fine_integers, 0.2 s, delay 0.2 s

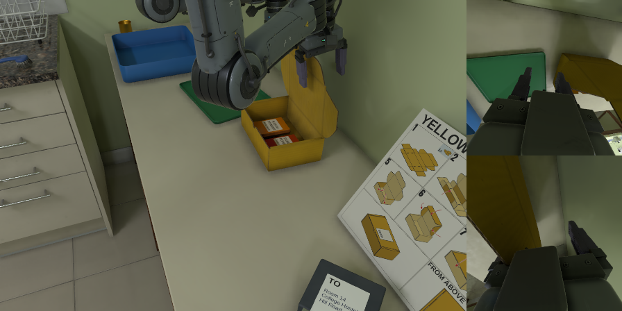R 399 -40 1022, 19 -1 -98, 98 -3 19, 94. L 390 222 979, 0 -17 -98, -3 -98 17, 50. Base. Camera -81 -796 1461, 23 74 -63, 95 -31 -1
39891,-4039,102155,21514,20914,1975,9400,38965,22185,97918,29667,-440,-26,5008,0,0,0

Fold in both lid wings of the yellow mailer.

38419,-3816,97220,19978,19548,4356,9400,38882,22227,97929,29674,-439,-32,5008,-2,-17,1
